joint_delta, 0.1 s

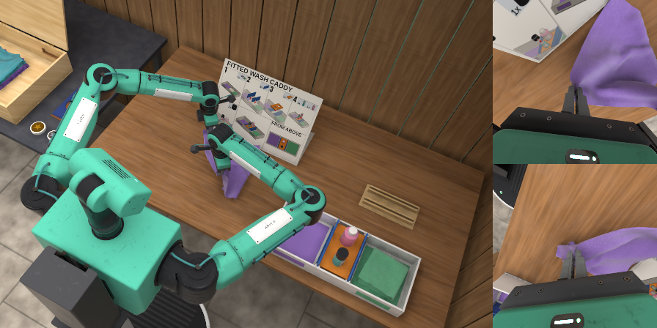R joints 85 27 -91 104 85 -88 -57, 541 -62 120, -1 0 -100, 73 69 -1, 4. L joints 102 15 -118 74 109 -70 6, 686 69 120, 0 1 -100, -73 -68 -1, 4. Torso joints 615. Base. Camera -264 -488 1562, 51 21 -84, 46 -89 6

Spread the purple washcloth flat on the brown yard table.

R533511522463537468345496 L536510508508524472597496 B500500500
